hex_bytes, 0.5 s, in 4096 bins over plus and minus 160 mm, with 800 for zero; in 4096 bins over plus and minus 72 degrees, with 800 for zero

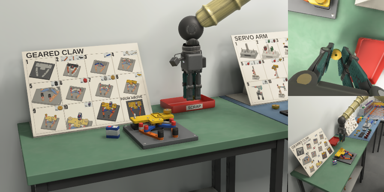R 158 338 1372, 1 100 0, -22 0 98, 23. Base. Camera 1188, -1 24 97, 100 4 0

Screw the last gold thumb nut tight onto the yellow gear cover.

CE26617307F88022BBFDD800800800
